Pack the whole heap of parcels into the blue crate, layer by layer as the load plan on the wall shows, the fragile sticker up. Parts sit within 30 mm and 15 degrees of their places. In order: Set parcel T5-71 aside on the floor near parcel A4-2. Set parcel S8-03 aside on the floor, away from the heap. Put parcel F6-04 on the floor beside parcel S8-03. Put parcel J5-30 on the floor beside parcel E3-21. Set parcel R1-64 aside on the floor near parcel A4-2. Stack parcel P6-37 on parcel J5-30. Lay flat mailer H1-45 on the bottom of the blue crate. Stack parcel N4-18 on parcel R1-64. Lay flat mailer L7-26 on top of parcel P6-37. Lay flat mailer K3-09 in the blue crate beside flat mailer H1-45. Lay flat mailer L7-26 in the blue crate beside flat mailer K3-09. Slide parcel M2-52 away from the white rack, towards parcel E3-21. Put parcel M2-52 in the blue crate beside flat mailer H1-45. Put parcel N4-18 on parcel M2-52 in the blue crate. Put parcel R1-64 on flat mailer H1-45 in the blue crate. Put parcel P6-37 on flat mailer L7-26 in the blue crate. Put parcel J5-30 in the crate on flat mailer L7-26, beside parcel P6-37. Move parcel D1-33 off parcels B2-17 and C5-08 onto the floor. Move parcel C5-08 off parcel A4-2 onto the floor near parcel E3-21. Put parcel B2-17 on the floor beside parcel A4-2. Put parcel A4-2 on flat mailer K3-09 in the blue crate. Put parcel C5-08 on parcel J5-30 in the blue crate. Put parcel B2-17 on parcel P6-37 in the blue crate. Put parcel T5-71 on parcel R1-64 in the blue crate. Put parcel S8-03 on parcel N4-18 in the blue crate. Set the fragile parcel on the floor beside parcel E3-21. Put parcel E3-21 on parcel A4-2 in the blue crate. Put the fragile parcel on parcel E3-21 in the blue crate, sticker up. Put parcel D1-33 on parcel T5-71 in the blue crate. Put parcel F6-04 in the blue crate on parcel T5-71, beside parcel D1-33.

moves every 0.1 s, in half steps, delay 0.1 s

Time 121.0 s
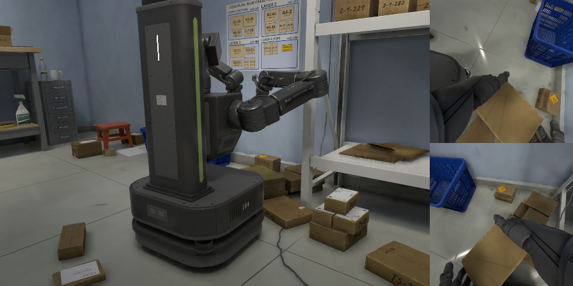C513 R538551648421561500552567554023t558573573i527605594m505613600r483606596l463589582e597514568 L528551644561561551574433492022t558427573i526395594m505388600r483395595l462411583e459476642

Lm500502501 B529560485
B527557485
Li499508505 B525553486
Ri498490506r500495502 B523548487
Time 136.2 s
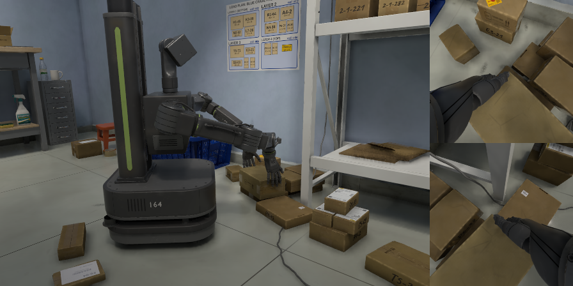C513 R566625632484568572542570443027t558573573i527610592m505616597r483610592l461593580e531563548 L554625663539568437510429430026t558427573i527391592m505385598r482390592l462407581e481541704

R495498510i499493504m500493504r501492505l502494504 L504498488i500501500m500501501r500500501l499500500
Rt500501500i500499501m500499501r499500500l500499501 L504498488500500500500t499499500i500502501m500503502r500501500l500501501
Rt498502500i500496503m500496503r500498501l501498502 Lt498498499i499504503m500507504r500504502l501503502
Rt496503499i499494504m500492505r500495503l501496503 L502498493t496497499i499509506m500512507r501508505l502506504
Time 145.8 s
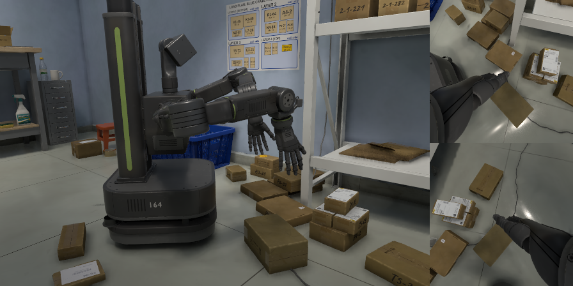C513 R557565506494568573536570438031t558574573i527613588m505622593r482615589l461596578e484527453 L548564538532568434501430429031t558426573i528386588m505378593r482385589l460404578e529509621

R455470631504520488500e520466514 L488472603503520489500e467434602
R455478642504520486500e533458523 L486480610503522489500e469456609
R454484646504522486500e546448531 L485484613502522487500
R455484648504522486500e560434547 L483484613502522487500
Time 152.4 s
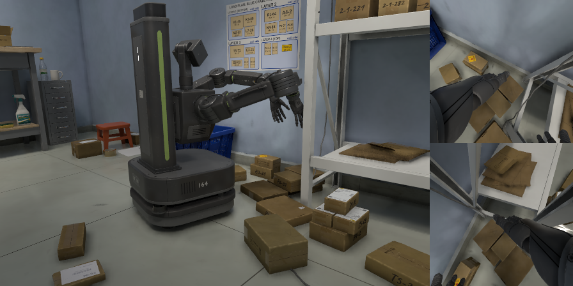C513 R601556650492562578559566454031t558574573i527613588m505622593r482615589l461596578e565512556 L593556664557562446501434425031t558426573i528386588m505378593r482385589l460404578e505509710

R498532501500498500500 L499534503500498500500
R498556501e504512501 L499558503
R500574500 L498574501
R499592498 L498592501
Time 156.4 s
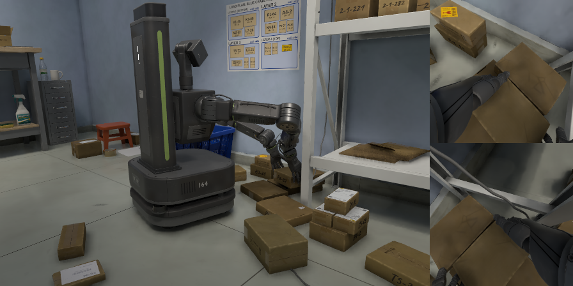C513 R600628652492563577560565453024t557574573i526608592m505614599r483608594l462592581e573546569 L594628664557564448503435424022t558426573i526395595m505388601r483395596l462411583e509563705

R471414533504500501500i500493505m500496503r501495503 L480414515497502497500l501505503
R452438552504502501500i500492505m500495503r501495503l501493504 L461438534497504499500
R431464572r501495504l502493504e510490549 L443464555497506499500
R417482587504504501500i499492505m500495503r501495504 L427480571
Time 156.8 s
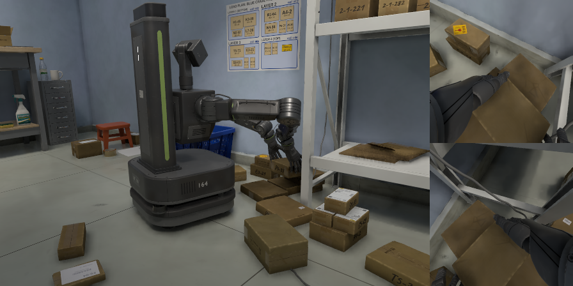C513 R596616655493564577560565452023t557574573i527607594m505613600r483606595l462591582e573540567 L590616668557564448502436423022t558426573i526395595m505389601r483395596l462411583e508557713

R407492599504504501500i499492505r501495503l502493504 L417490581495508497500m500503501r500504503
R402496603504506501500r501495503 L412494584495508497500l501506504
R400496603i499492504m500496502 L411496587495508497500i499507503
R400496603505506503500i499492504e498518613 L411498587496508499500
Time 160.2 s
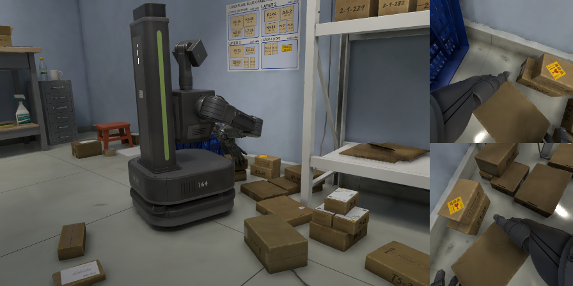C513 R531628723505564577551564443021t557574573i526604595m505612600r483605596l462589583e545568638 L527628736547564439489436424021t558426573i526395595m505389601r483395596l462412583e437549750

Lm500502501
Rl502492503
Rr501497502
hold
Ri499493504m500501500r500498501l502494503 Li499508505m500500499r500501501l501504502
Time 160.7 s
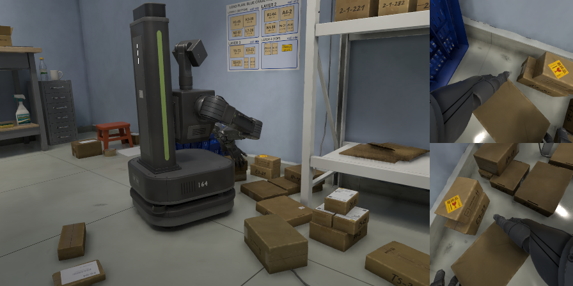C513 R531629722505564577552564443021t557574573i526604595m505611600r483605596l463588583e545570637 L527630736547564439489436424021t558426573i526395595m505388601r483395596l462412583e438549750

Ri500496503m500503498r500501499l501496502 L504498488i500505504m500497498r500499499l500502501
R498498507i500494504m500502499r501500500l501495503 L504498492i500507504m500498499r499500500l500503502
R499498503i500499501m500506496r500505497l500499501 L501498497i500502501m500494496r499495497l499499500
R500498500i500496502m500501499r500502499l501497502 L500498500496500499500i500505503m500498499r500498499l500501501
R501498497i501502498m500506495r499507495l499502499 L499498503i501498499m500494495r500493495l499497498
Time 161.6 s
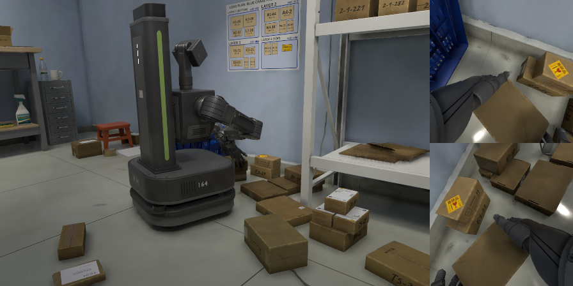C513 R531629723504562578551566445026t557574573i527608593m505618595r482612591l462592582e545571637 L527629736547563438489434425027t558426573i527392593m505381595r482388591l461407580e438549750

R499450498 L498448501i500496497
R500432500 L500432500
R500424500i500501499e522450508 L500424500
R501418496e528428508 L501418496
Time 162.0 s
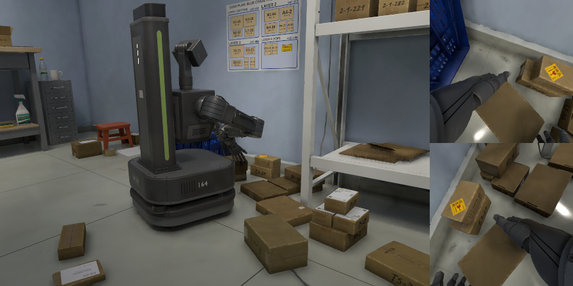C513 R531623722504562578551566445030t557574573i527613589m505621593r482615589l461597578e547568636 L526623737548563438489434425031t558426573i528386588m505378593r482386589l460404578e435547750

R504412488500498500500e534412506 L501410489500498500500
R512424466499494503500e547422482 L506424473501494502500
R521450438496488506500e559436457 L507450451500488506500
R533476409494482506500e574432431 L511476427499484511500
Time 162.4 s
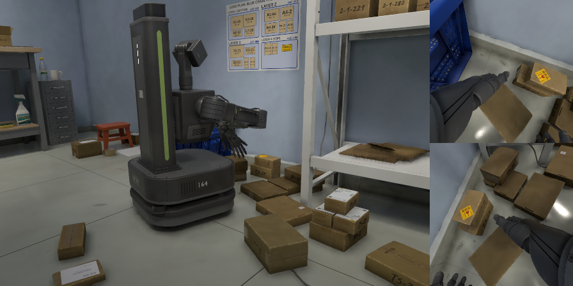C513 R531611721503562578552566445031t557574573i527613588m505621593r482615589l461597578e552557637 L527611736548563439490434425031t558426573i528386588m505378593r482386589l460404578e432544750

R541490385491478510500e579416414 L514490409500478513500
R548496372491476510500e576408401 L514496396498476513500e565500506
R552498365489474510500e570424388 L514498390498474513500
R551500363487474511500e564446375 L513498388498474513500
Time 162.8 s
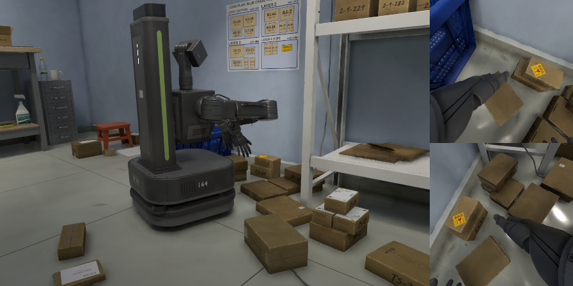C513 R536608706493565576555566448031t557574573i527613588m505621593r482615589l461597578e563545625 L529608723550566444502434425031t558426573i528386588m505378593r482386589l460404578e437543751

R553502362487474511500e552466366 L513498388498474513500
R554502366487474511500e544474361 L512498386498474513500
R555502368487472511500e533482354 L512498384496474514500e614506483
R554500372487472511500e523490355 L510498387496474514500e621494476
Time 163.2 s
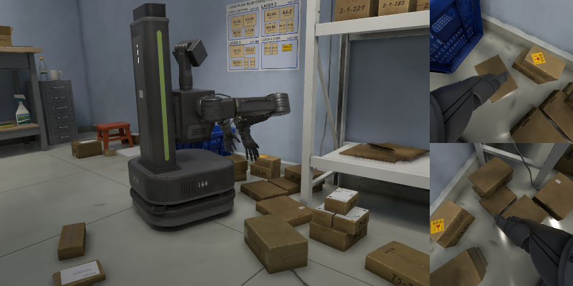C513 R544608685480569570558566452031t557574573i527613588m505621593r482615589l461597578e572538605 L531608706553569450517434427031t558426573i528386588m505378594r482386589l460404578e451544751

R552500379488474508500 L508500392496474514500e625478469
R544500399489478506500 L505500408497480511500e609470467
R533500423491484505500 L504500429499484509500e588472468
R519500451494490502500 L502500457e554478480
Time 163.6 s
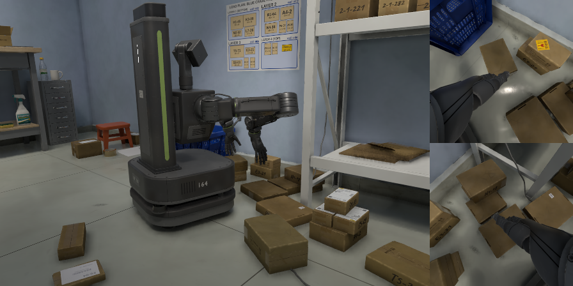C513 R552608666468572562561566456031t557574573i527613588m505621593r482615589l461597578e575536584 L532608690554572456531434431031t558426573i528386588m505378594r482386589l460404578e470542746

R510500473496494501500
hold
hold
L499498498
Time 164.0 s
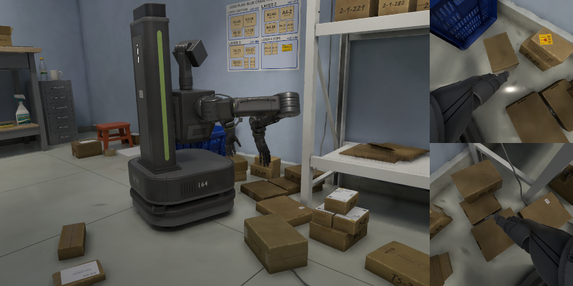C513 R554608660464573559562565457031t557574573i527613588m505621593r482615589l461597578e575535578 L532609685554573458536435433031t558426573i528386588m505378594r482386589l460404578e477540744

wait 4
R500500500
hold
hold
B499499498
B497495487
B494489469
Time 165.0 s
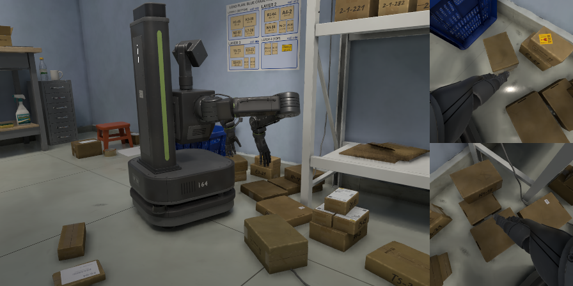C513 R554609659464573558562565457031t557574573i527613588m505621593r482615589l461597578e575535577 L533609684554573458536435433031t558426573i528386588m505378594r482386589l460404578e477539743

B490484451
B487480440
B487479438
B489481444
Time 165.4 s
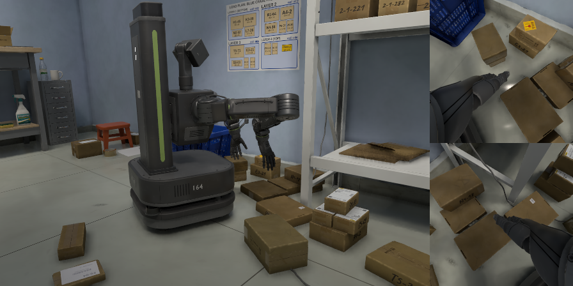C513 R558609640472573562557565450031t557574573i527613588m505621593r482615589l461597578e569535556 L540609667548573451527435429031t558426573i528386588m505378594r482386589l460404578e492539733

B491486458
B495492477
hold
hold
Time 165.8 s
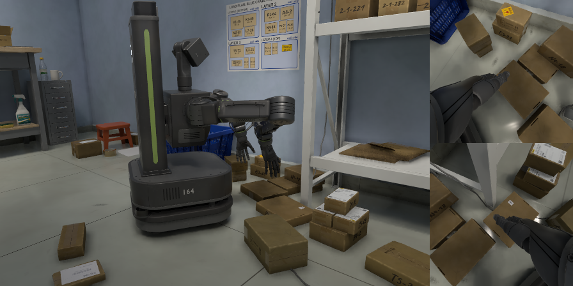C513 R560609619480573566550565443031t557574573i527613588m505621593r482615589l461597578e559535535 L545608649542573446518435426031t558426573i528386588m505378594r482386589l460404578e506539720

hold
hold
R501500497 L501500497
R509502489 L508502487e517492488
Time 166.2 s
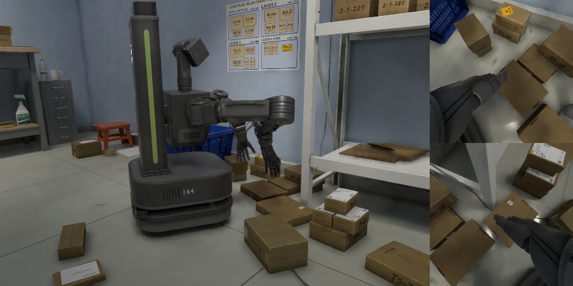C513 R560609620480573565550565443031t557574573i527613588m505621593r482615589l461597578e560535535 L545609649542573446518435426031t558426573i528386588m505378594r482386589l460404578e506539720

R520504472 L520506472e534484470
R540510444 L540510444e559490442
R559514417 L559516417498500501500e576498419
R575520397500502500500 L572518395e587492395
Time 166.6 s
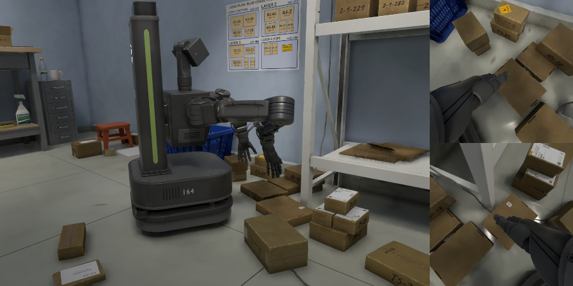C513 R562609616479573565550565443031t557574573i527613588m505621593r482615589l461597578e558535532 L547609646542573446518435426031t558426573i528386588m505378594r482386589l460404578e510538716

R582520386 L581520384e586498380
R586522378 L586520378e579506372
R586524378 L586524378
R579530385 L580530387
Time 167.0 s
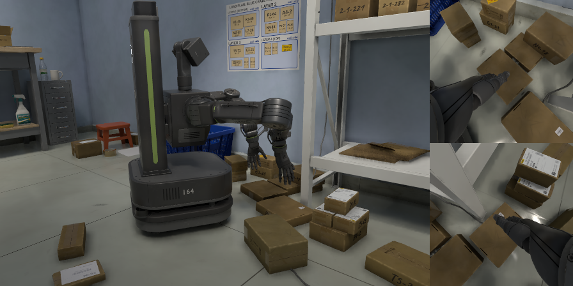C513 R574613600480573566549566443031t557574573i527613588m505621593r482615589l461597578e551536518 L559613629541573446519435427031t558426573i528386588m505378594r482386589l460404578e523538699

R572542400 L571540398
R551568426 L553566425e522566415
R533590453 L533590453e509576438
R516590473 L515592476
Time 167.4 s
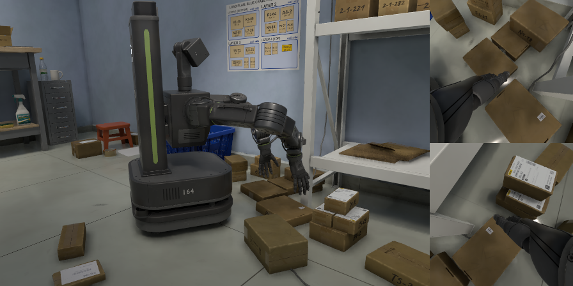C513 R586619584479572566549566443031t557574573i527613588m505621593r482615589l461597578e546539511 L571619613541573446519435427031t558426573i528386588m505379594r482386589l460404578e530544682

R506576487 L505578490
R501548496 L501550497
hold
hold
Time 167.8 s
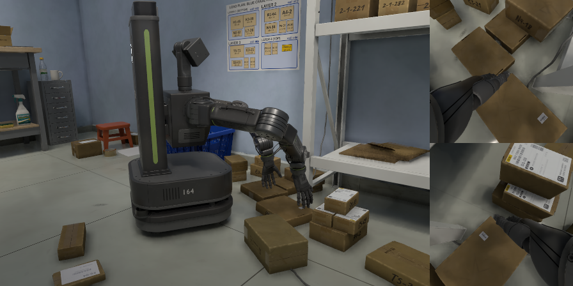C513 R588631581479573566549566443031t557574573i527613588m505621593r482615589l461597578e548544513 L573631610541573445518434427031t558426573i528386588m505379594r482386589l460404578e530553676

hold
hold
hold
R501526502 L500526500
R501550502 L501552502500502500500e490544491
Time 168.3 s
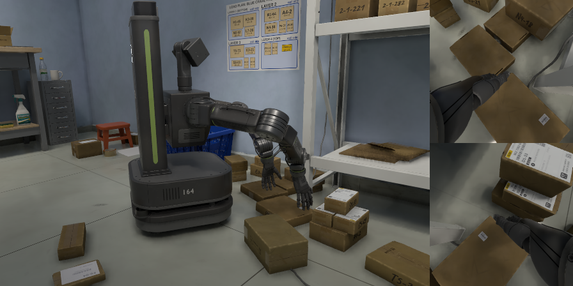C513 R588633580480573566549565443031t557574573i527613588m505621593r482615589l461597578e548544514 L573633610542573445518434427031t558426573i528386588m505379594r482386589l460404578e530554676

R501564502 L500566500e484564491
R500562500500502500500 L501564502e484562491
R500560500 L498560501501500497500e482562489
R500560500 L498558501e478562491
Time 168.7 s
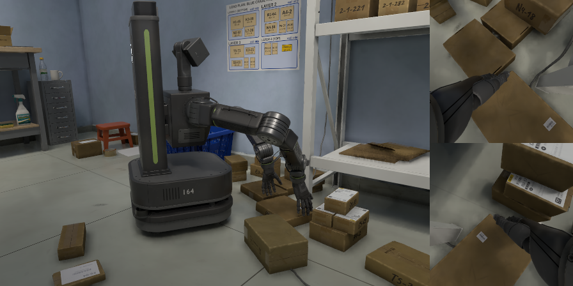C513 R588641581480573566549565443031t557574573i527613588m505621593r482615589l461597578e550548517 L573641610541573445518434427031t558426573i528386588m505379594r482386589l460404578e528561675

R500550500 L498550501e478556491
R498536501i500497503m500497502r500498502 L500536500i500502501m500502501r500504503l501502502e481544494
R496520506i500496503m500496503r500496503l500498501 L501520497i500501500m500500499r500502502l501501501e485532494
R493508511i499495504m500494504l501496503 L503510495t499499499i500502502m500503502r500504504l501502502e490524495
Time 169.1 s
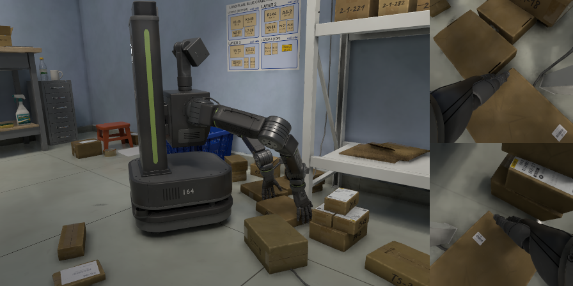C513 R588649581480572566549566443030t557574573i527613589m505621594r482614589l461597578e551552520 L573649610542573445517435426030t558426573i528387589m505379594r482386589l460405578e525570673

R492502513i499495504m500494505r501496503l501497502 L502502493t498499499i499506505m500507505r501507505l501503503e492520494
R492498515i499496503r501495504l501496503 L503500495t498498499i498509507m500511508r501510507l502506504e492518494
R494498513i500499501m500498502r500499501l500499500 L503498495t496497499i499508506m500510507r501508505l502506504
Ri500496502m500496502r500499501l500498501 Lt495497499i499507505m500511506r501509505
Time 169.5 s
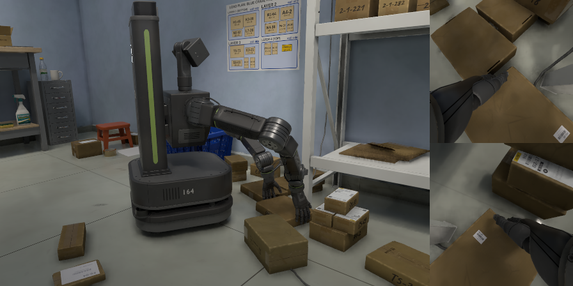C513 R587650582480573566549565442026t557574573i527609592m505615598r483609593l461594580e551553521 L573650610542573446517435426024t556425572i527391592m505386599r483392594l461407580e524573673

Ri500493505m500493504r501496503l501496503 Lt497498499m500509505r501507504l502506504
Rt499500500i499489507m500489507r501492505l502493505 Lt497499499i499504502m500507504l501505503
Rt499501500r501492505 Lt506504502i500502500m500498499r500499499l500501501
Rt498501499m500490506l501493505 Lt506504502l500501501
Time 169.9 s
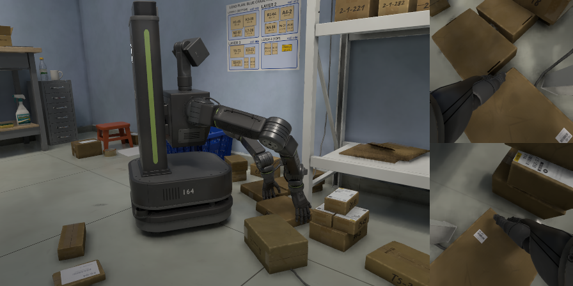C513 R587651582481574565549564441025t557574573i527610592m505615598r483609594l462594579e552553521 L573651610541574447518436425018t552422571i527393594m505389601r483395596l462410582e523574673

Rt498501499m500492504r501493504l501493505 Li499503502m500499499l501503502
Rt499500500i499493504m500494503 Li499505504
Rt502498501i500499501m500501499r500500499l501498501 Li499507505r500503502l502506504
R495490510i500499501r500501499 L503490491i499508505m500503502r501504503l502508505
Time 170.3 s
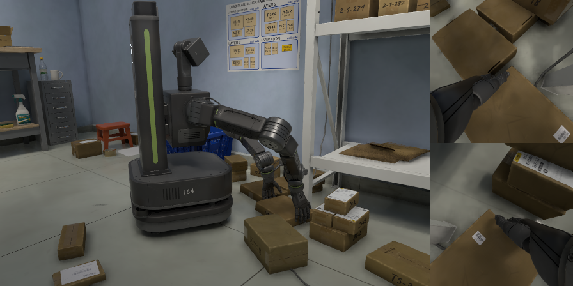C513 R587651582481574565549564441021t555575572i527606594m505611601r483605596l462590582e552553521 L573651610541574446517436425026t557426573i526390591m504385598r483391593l461406580e523574673

R495478510t502499500m500501499 L503478491i499509505m500504503r501505503l502508505
R496454508i499495503l501496503 L502454493i499509505r501505503l502509505
R496426508r500497502l501494504e492460475 L502426493i499509505
R496402508i499493504m500497502r501496503e487452468 L504402492i499509505m501503502r501504503l502508505
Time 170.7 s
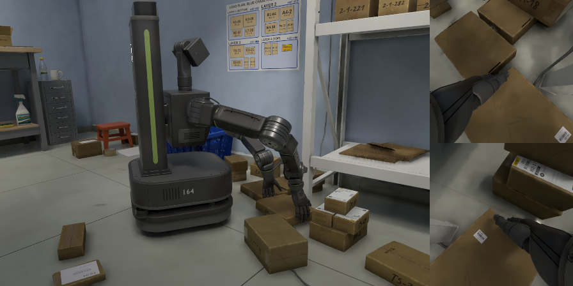C513 R587647582481574565549564442026t558574573i526610591m505615598r483609593l462594579e551552520 L573647610541574446517436425023t558426573i526393593m504387600r483393595l462409581e524573673

R497388509i500492505r501495503l502492505e485446467 L504388492i499508505e524432521
R497380509i500491505m500496503r501495503l502492505e480448467 L503380491i499508505l502508505e529410518
R495378510i500491506r501495504l502491506e478450467 L503376491i499508506e531392511
R495374510i499490506m500496503r501495504l502491506e477452468 L503372491i499509506m500502501e528378508
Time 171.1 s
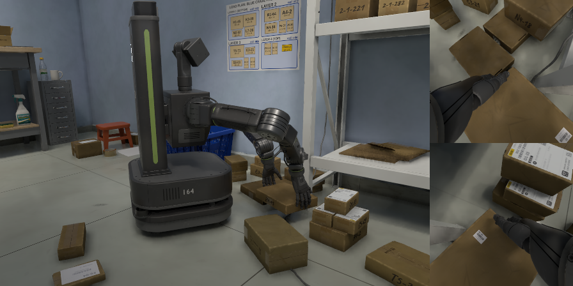C513 R587631582481574565549564441025t558574573i527608592m505614599r483608594l462593580e549544515 L573631610541574447517436425023t558426573i527393593m505387600r483394595l462409582e527564678

R495368510i499490506l502490506e475454470 L503366491l502509505e521368506
R493362511i499489506m500496503r501494503l502490506e477456474 L503362491496500499500r500504502e516370503
R494358513i499489506l502489506e477458474 L503360491i499510506l502510505e503372503
R494360513i499489506m500496502e478460480 L503360491i499511506e497380503
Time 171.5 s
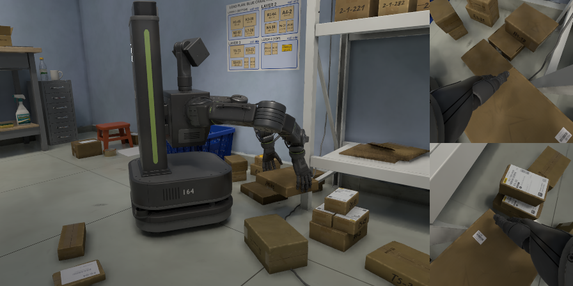C513 R588611582481574564549564441024t558574573i527607593m505613600r483607595l462591581e545537510 L573612610541574447517436425023t558426573i527393594m505387600r483394595l462409582e531544679

R492364513505502503500i499489506e482462483 L504362492496502499500e489382499
R487380517505506503500i499489506l503489506 L504378499495508497500e485396505
R479402526505516503500 L508400510495518497500i499511506l502510506e481422519
R470430535504528501500i499489507l503489506 L510430524495528497500i499512505
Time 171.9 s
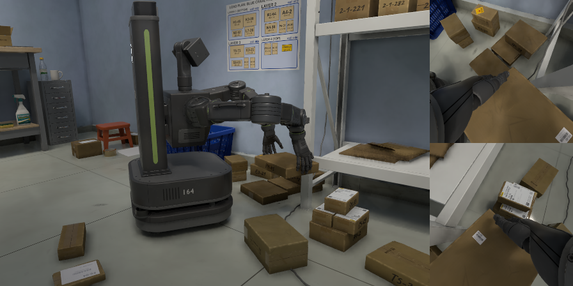C513 R587592582482574565548564440023t558574573i526607593m505612600r483606595l462591582e541530507 L573592611540574446516436425023t558426573i527393594m505388600r483394595l462410582e530526680

R464456544504538501500i499488507r501495503 L515456537495538497500l503511506
R458474552504546501500l503488506 L517474545496544499500i498513506
R456484557506550500500 L518484547496548499500m500502501
R455488560507552502500i499487506 L520486546495550497500
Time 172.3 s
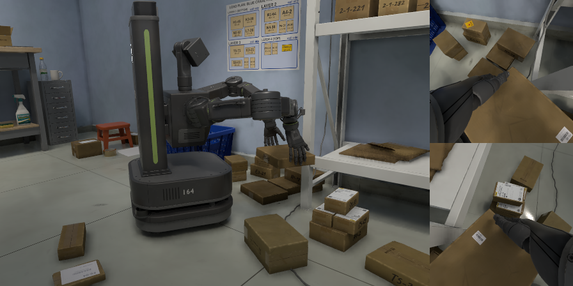C513 R583585587495574567536564432023t558574573i527606594m505612600r483606595l462590582e542527507 L575585618528574439501437423023t558426573i526394593m505388600r483394595l462410582e526520687

R453488562506552500500r500496503l503488506e532474544 L519488544493550498500l503511505
R454488564504552501500e536460556 L518488542493550498500i499513507l503512505
R455488568504552501500m501498501l503488506e539456567 L518490540494550500500
R458490569506552500500i499487507e538450576 L517490537496552499500i498514508l503512506
